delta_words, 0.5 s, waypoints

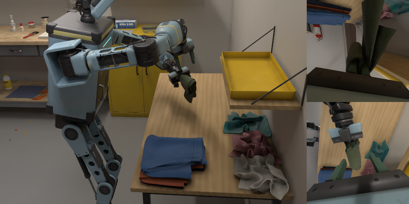R 147 579 1579, 24 96 10, 89 -26 37, 70. L 154 681 1563, 38 14 -91, 91 -26 34, 8. Base. Camera 1717, -2 45 89, 100 4 0

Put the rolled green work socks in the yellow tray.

R right 0 tipaway 0 L up 2 tipaway 19 cw 7 tipright 47 close 3 B500500500
